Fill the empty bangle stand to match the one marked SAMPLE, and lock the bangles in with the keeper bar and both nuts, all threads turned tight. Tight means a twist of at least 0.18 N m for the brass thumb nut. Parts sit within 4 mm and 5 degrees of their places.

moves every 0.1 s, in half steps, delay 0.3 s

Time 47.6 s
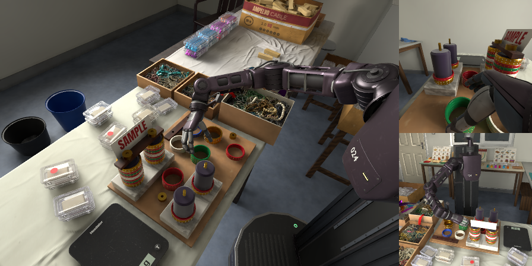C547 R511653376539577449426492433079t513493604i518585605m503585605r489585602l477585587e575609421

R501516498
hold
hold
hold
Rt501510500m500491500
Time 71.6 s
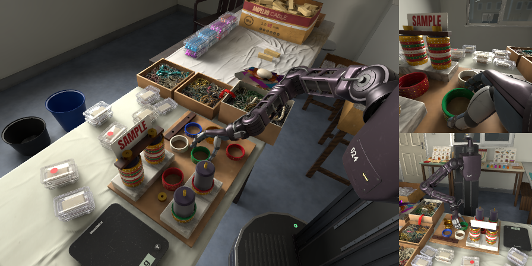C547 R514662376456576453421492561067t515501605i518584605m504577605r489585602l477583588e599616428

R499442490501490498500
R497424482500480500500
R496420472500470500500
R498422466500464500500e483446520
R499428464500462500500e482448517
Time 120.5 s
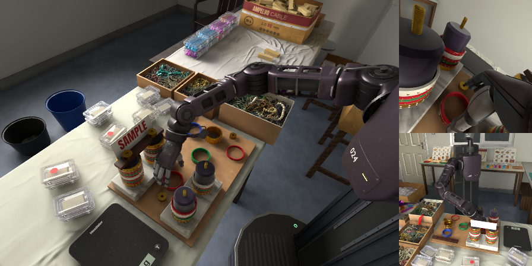C547 R490657349511599492448498414079t513494604i518585606m504585605r489585602l477584588e552601403

R503516499
hold
hold
hold
Rt502509500m500492500
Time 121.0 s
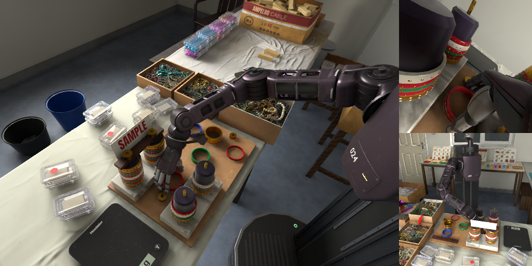C547 R490664349511599492448498414079t513494604i518585606m504585605r489585602l477584588e553605401

hold
Rt501507500
Rt500503500m500496501
Rt500505500m500494501
Rt500507500m500492501
Rt500509500m500491500
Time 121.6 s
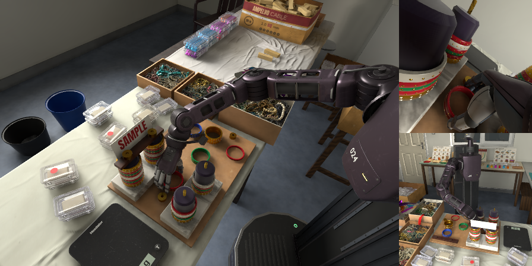C547 R490665349511599492448498414069t514501604i518585606m504579605r489585602l477584588e553605401

Rt500510500m500489499
Rt500511500m500488498
Rt500512501
hold
hold
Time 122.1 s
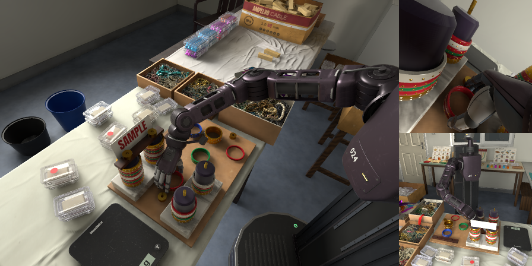C547 R490665349511599492448498414067t515502604i518585606m503578606r489585602l477584588e553605401

R501470498
R501436498
R504410498
R508398495e499444528
R519394493e503442530
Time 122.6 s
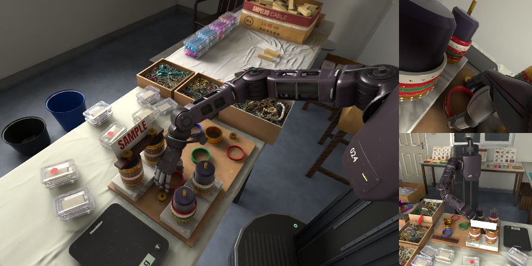C547 R490664349511599492448499414067t516501605i518585606m503577605r489585602l477584588e553604402

R531396491e511442535
R549404485
R564416480
R577442477
R580470476
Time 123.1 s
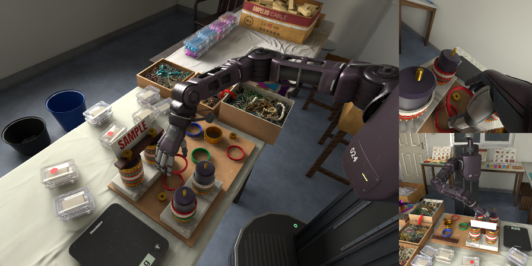C547 R493637348510599492448498414067t516502605i518585606m503577605r489585602l477584588e553590410

R568494481498500499500
R546508486
R524510491
hold
hold
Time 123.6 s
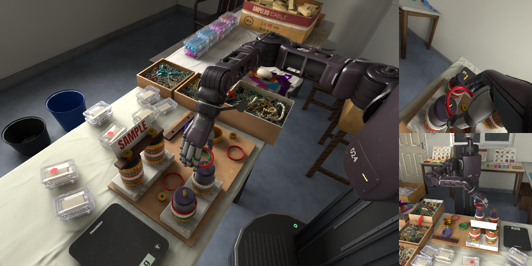C547 R511625343510599492448498415067t516502605i518585606m503577605r489585602l477584588e560584418

hold
R499518497
R499534497
R499538497
R502532497
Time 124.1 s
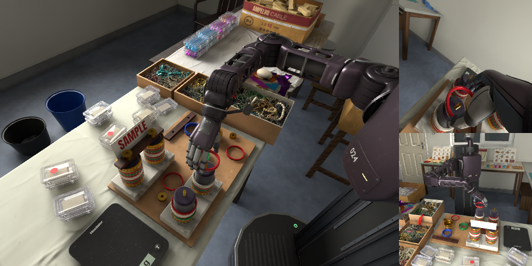C547 R514626342511599491448498415067t516502605i518585606m503577605r489585602l477584588e561584419

R502526497
R501524498
R501534498
R502544497e499514495
R502542497
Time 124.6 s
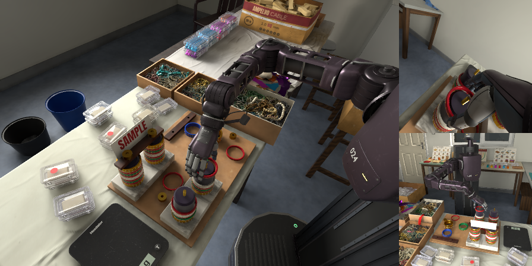C547 R514635342511599491448498415067t516502605i518585606m503577605r489585602l477584588e561589418

R501532498
R501518498
hold
hold
hold
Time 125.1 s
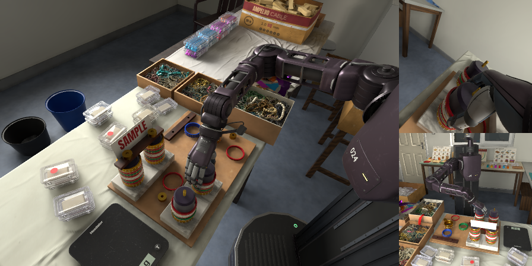C547 R514644342511599491448498415067t516502605i518585606m503577605r489585602l477584588e561592417

Rt499501500m501500500
Rt500499500m500499500
Rt500498500i500502499m500502500r500502500l500502499
Rt500497500m500503500r500504500
Rm500503500r500501500l500501500
Rt500496500i500498501m500505500r500497500l500498501
R501494498t499497500i500497501
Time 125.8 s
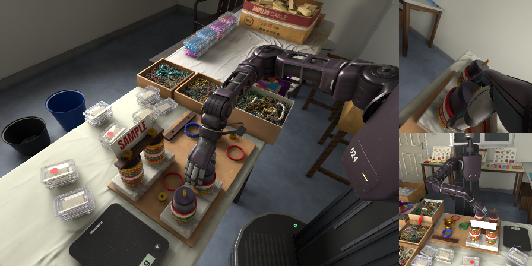C547 R514645342511599491448498415070t516499605i518585606m503578605r489586602l477585587e561593417

R500470500t498498500
R501444503t498499500i500499500
R501422517i500501500
R501416536m501500500l500501500
R501438564501498498500t499500500
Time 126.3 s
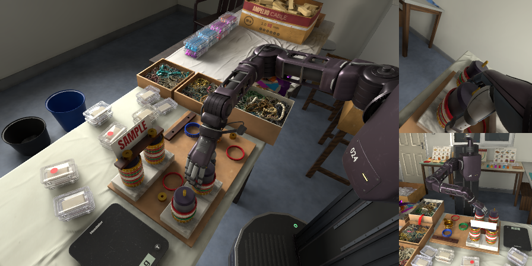C547 R514642342511599491448498415077t515495605i518584606m503584605r489585602l476584588e561592417

R499474582
R499522582
R500560573e538518523
R500582561e530524516
R499588551e523528509
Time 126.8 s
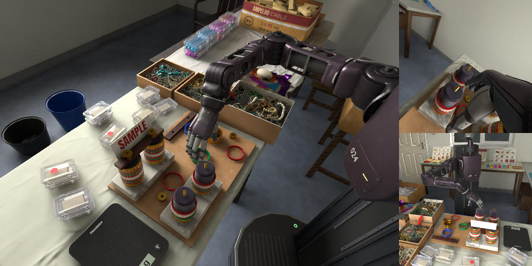C547 R514627352511599491449498414078t513494605i518585606m504584605r489585602l477584588e567585424

R499590544
R500580538
R500564526
R501544514
R501522505
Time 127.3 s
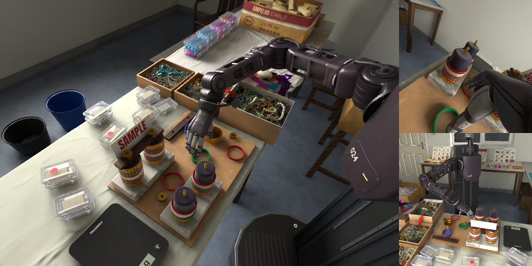C547 R513645370511599491449498414078t513494605i518585606m504584605r489585602l477584588e574592428

hold
R501500498
hold
R502502497
R502516497
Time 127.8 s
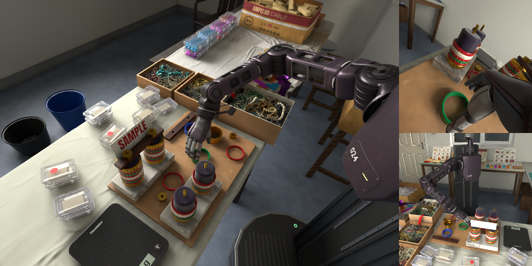C547 R513657375511599491449498414078t513494605i518585606m504584605r489585602l477584588e575596427

R499530497
R499534497
R501528498
R501516498
R501506498
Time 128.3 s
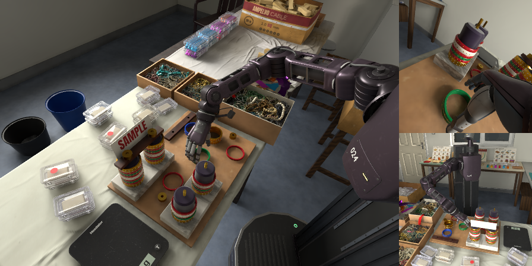C547 R513662375511599491449499414078t513494605i518585606m504584605r489585602l477584588e575598426

hold
hold
Rt501504500m500494500
Rt502509500m500492500
hold
Rt501505500
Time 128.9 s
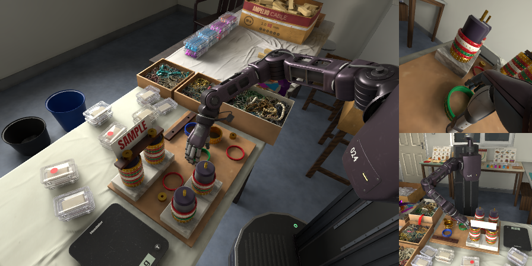C547 R513665375511599491449498414077t513494605i518585606m504584605r489585602l477584588e575600425

Rt500507499m499494500
Rt500509499m499492500
Rt500511498m500490499
Rt500511500m501487499
Rt499510500m502484498
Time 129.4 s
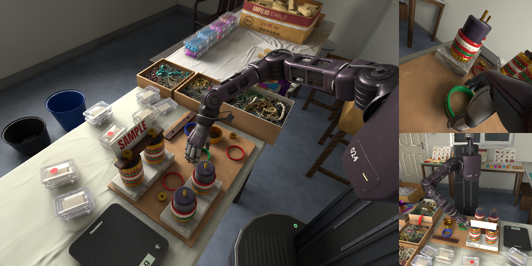C547 R513665375511599492449499414069t515501604i518585606m503579605r489585602l477584588e575600425

Rt498508501m502481498
hold
hold
R500468496
R499436490
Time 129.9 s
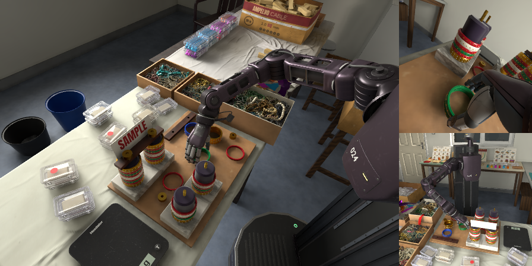C547 R513665375511599492449499414068t515501604i518585606m504577605r489585602l477584588e575600425

R497412475e494458510
R492404460e486458503
R488404446e475460494
R486408435
R485412430
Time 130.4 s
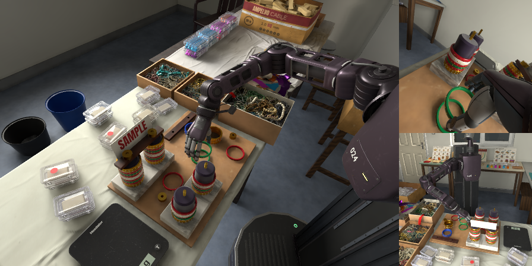C547 R512651372511599492449499414069t515499604i518585606m504575605r489585602l477584588e574595427

R484416427
R482426419
R480440410
R477462399499502502500
R477484397e442488434
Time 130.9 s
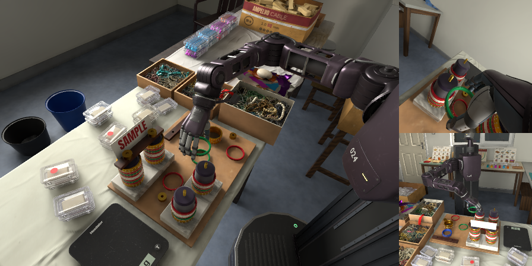C547 R509630357511599492449499414069t515499604i518585606m504575605r489585602l477584588e565586423

R478506398e449496434
R480518406e455504432
R486522428e466508444
R492520453
R496512476
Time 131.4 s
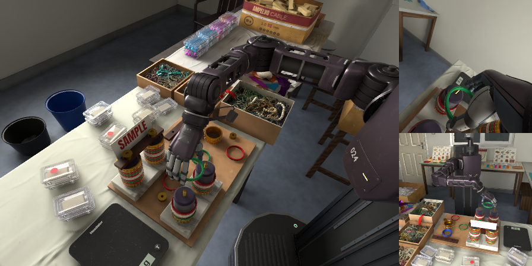C547 R502623329511599492448498415069t515499604i518585606m504575605r489585602l477584588e550582407

R501504491
hold
hold
R499518497
R500536496
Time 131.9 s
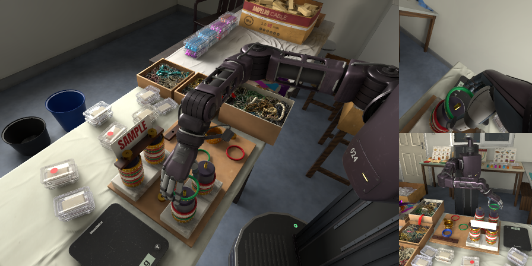C547 R500626320511599491448498415069t515499604i518585606m504575605r489585602l477584588e545583398

R500538496
R501530498
R503526499
R504524498
R502528497
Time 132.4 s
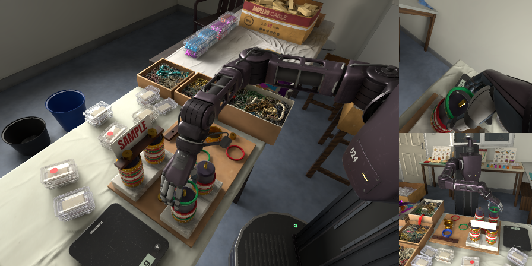C547 R499632320511599491448498415069t515499604i518585606m504575605r489585602l477584588e545587397

R500532496
R499530497
R501524498
R504514498
hold
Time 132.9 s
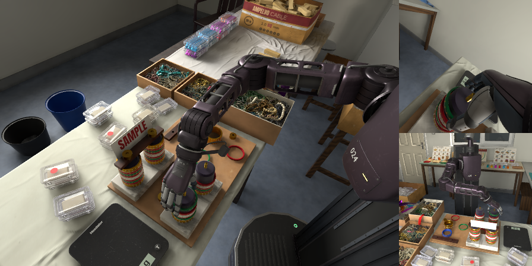C547 R499639320511599491448498415069t515499604i518585606m504575605r489585602l477584588e546591397

R501500498
hold
Rt498504500m500501500
Rt499501500l500501500
Rt500499500i500501500r500501500
Rt501496500i500502499m500501500r500504500l500502499
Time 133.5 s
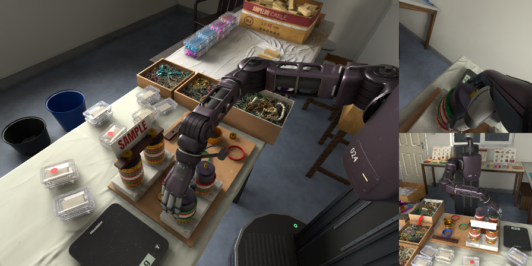C547 R499643320511599491448498415069t515499604i518585606m504575605r489585602l477584588e546593396

Rt501495500m500502500l500502499
Ri500501500r500499500l500501500
Rt499497500i500501500m500506500r500497500
R501494498t498500500i500500499l500499501
R503466499
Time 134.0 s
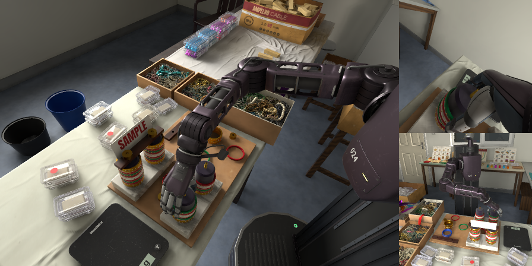C547 R499643320511599491448498415075t515494604i518584606m504579605r489588602l476586587e546593396

R502434504
R508412521501502498500i500503499e503446525
R513412543501506498500
R520442571500508500500
R525486593500512500500
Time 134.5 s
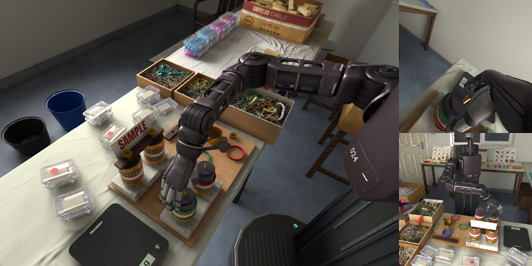C547 R499634320511599491448498415076t513494604i518580607m504584605r489585602l477584588e546590397

R527528598500512500500
R524554595501512498500
R524568587501512498500
R523572582501512498500e559518550
R523574582500512500500
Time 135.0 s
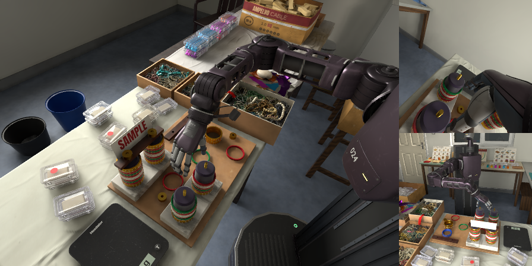C547 R505628342510599490440498420077t513494604i517581607m504585605r489585602l477583588e556584414

R522574584500512500500
R521572581500512500500
R519568573503510499500
R515556552503508499500
R510542530
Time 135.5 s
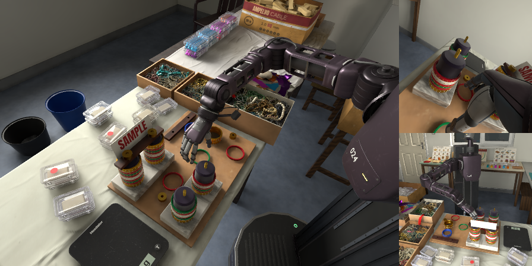C547 R510648365509599489432498427077t513494604i517581607m504585605r489585602l477583588e571590426

R505524515500502500500
R502508504
hold
hold
R500516496
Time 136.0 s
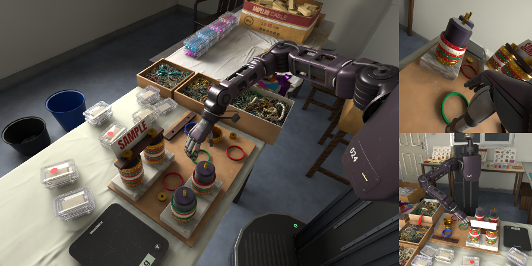C547 R513659375509599489428499430077t513494604i517581607m504585605r489585602l477583588e578594429

R500532496
R501536498
R501528498
R501518498
hold
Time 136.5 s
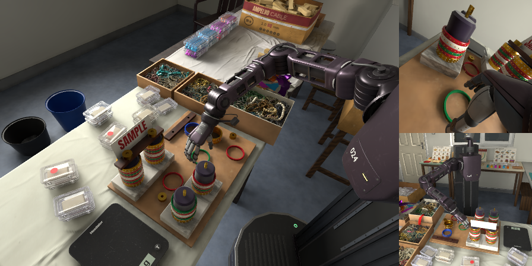C547 R513663375509599489428499431077t513494604i517581607m504585605r489585602l477583588e578596429

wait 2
Rt501509501m500492500
R501498498
hold
Rt500504500m499497500
Rt500506499m499495500
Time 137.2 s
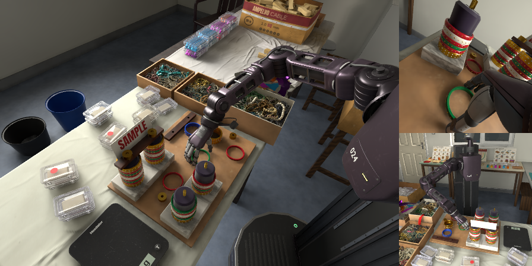C547 R513667375509599489428499430074t514496604i517581607m504583605r489585602l477583588e577598428

Rt500508498m499493499
Rt500509498m500491499
Rt500509499m501489499
Rt499508500m502486499
Rt497506501m502484498
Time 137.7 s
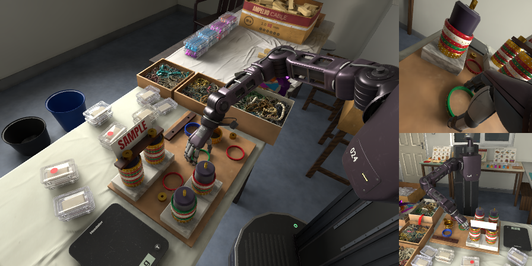C547 R513667375509599489428499431065t515502604i517581607m503579605r489585602l477583588e577598428

hold
hold
R501472498
R500442496
R502418489e508462514
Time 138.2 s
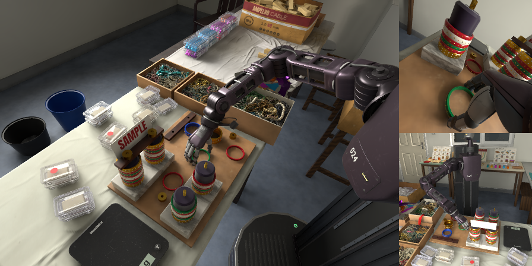C547 R513667375509599489428499431066t515501604i518582606m504576605r489585602l477583588e577598428

R502408482e504458512
R502402473e499458509
R502404462500500500500
R501410452
R502416443
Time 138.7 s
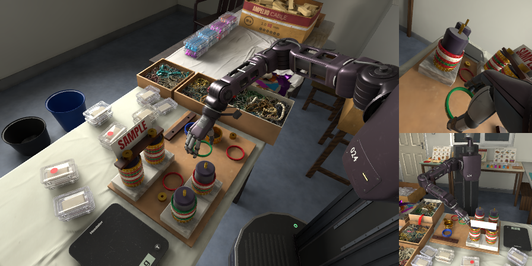C547 R513651373508599489428498431067t514499604i518582606m504575605r489585602l477583588e578591430

R502426431
R503440422
R503462415
R505486416e453490466
R503504434
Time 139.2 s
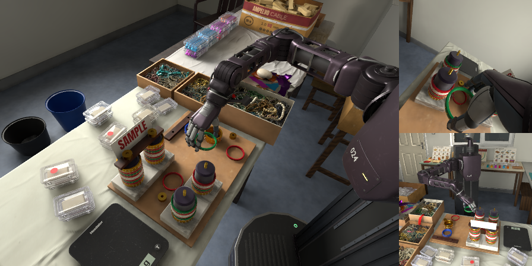C547 R513630362508599489428498431067t514499604i518582606m504575605r489585602l477583588e573583428

R504510455
R502508478
R502502492499500502500
hold
hold
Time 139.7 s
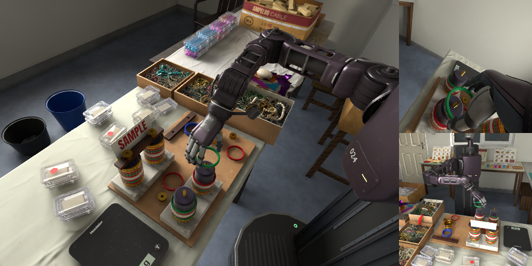C547 R514625342509599489428499431067t514499604i518583606m504575605r489585602l477583588e562582420

R499518497
R499536497
R499538497
R501532498
R502528497
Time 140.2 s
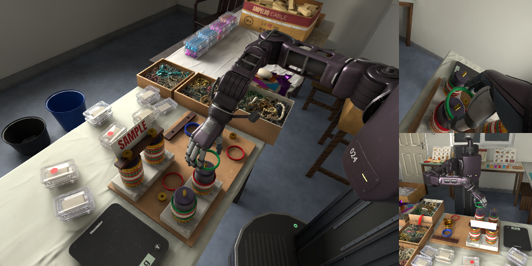C547 R514627341508599489428498431067t514499604i518583606m504575605r489585602l477583588e562583420

R501524498
R501528498
R501532498
R502532497
R502524497
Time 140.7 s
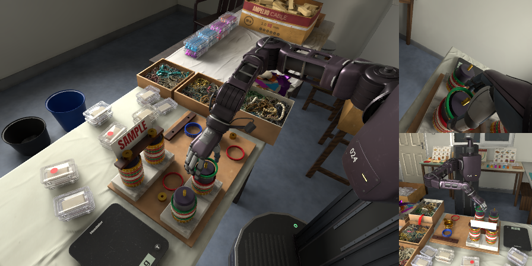C547 R514635341508599489428498431067t514499604i518583606m504575605r489585602l477583588e562588419

R501514498
hold
hold
hold
Rt499502500m500501500
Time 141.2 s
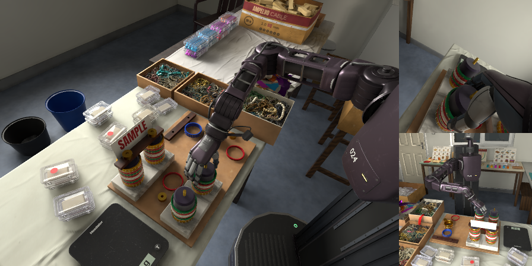C547 R514642341508599489428498431067t514499604i518583606m504575605r489585602l477583588e562591419

Rt500499500i500501500m500499500l500501500
Rt500498500i500502499m500502500r500502500l500502499
Rt500496500m500503500r500504500l500503498
Rt500496500m500504500r500503500l500502499
Rt500495500m500507500r500499500l500499500
Rt499498500i500499500r500496500
R499494497
R498474499t499501500r500499500l500499501
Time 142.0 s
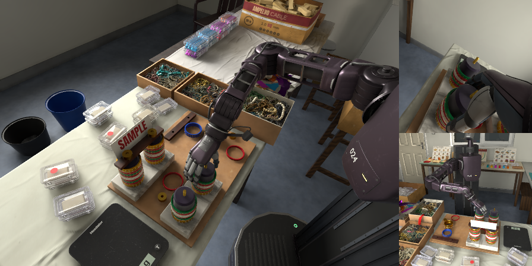C547 R514642341508599489428498431075t514495604i518585605m504580605r489588602l477585587e562591419

R493454500t499501500
R467450508500498500500i500501500
R440464517501494498500l500501500
R428502522501490498500
R430540518500490500500e479516473
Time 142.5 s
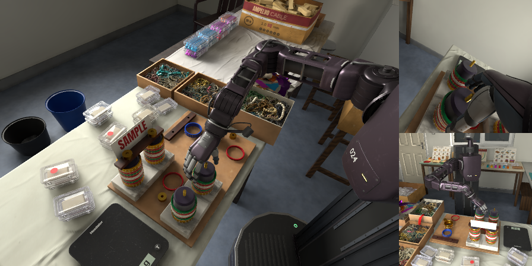C547 R513639341508599489428498431078t513493604i518584605m504585605r489585602l477584588e562589419

R441568516499492502500e479530469
R451580515501492503500
R465582511502494501500
R477574507502496501500
R489560503
